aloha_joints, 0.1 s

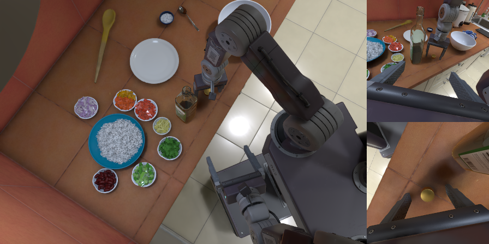R joints 68 62 114 0 4 31, 178 -484 15, 0 0 -100, 99 -16 0, 85. L joints -40 42 133 121 55 5, 249 -207 224, -8 -84 -54, -100 10 0, 110. Torso joints 866. Camera 422 -152 1144, -9 -22 -97, -92 38 0
[-0.691, 0.733, 2.320, 2.119, 0.953, 0.085, 1.00, 1.191, 1.087, 1.992, 0.003, 0.062, 0.541, 0.77, 0.866]

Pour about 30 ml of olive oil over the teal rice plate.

[-0.691, 0.736, 2.319, 2.120, 0.954, 0.082, 1.00, 1.192, 1.087, 1.991, 0.004, 0.063, 0.540, 0.99, 0.866]
